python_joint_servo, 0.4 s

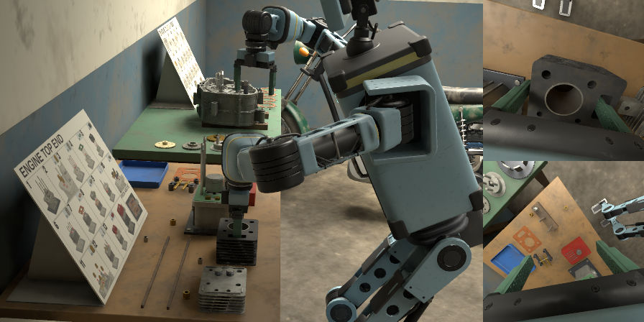R joints 153 69 -105 122 111 -99 -11, 389 -328 317, 1 0 -100, -90 43 -1, 110. L joints 108 44 -102 121 -105 78 -101, 402 176 57, 1 0 -100, 0 100 0, 105. Torso joints 411. Base. Camera 333 1694 760, 4 -95 -32, -100 -5 3
right.servo_j([2.669, 1.203, -1.838, 2.132, 1.934, -1.733, -0.193])
right.gripper.move(0.110)
left.servo_j([1.877, 0.775, -1.785, 2.119, -1.841, 1.359, -1.754])
left.gripper.move(0.105)
torso.move(0.411)
base.move(0.000, 0.000, 0.000)

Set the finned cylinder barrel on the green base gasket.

right.servo_j([2.668, 1.202, -1.838, 2.131, 1.933, -1.732, -0.194])
left.servo_j([1.876, 0.775, -1.785, 2.118, -1.843, 1.358, -1.754])
left.gripper.move(0.079)
